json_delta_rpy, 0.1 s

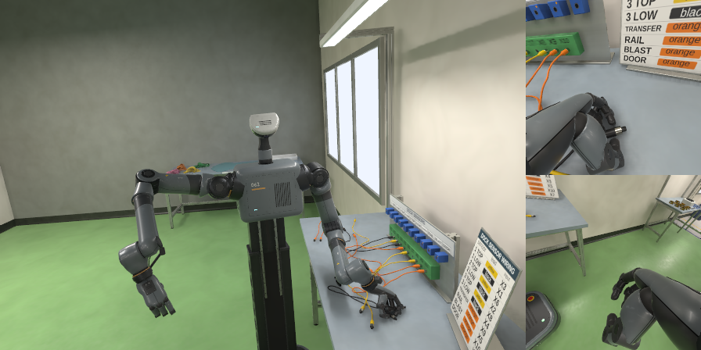R 423 -451 193, -38 17 -91, 89 34 -30, 12, tips 18 26 107, 26 66 109, 6 44 75, -13 40 67. L 455 362 0, 46 -3 -89, 31 -93 19, 12, tips 17 -27 108, 26 -66 108, 6 -44 76, -13 -40 66. Base. Camera 1470 -259 849, -96 16 -22, 18 98 -9

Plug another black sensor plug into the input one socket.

{"left": {"grip": 0.13}}
